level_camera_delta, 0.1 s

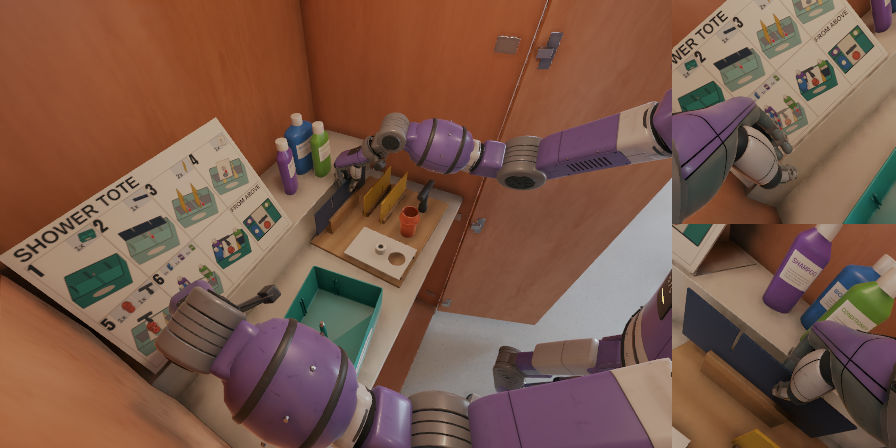R -7 588 675, -6 100 2, -91 -7 42, 0, tips 15 39 125, 21 54 126, 4 53 125, -13 49 123. L -236 494 237, -6 100 6, 69 9 -72, 16, tips 15 -32 125, 21 -62 125, 4 -62 125, -12 -63 122. Base. Camera 697, -5 74 67, 100 7 0

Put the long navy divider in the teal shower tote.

R500501500500500500501t502517494i499488496m500498499r501496498 L500500500500500500501t500500500i500500500m500500500
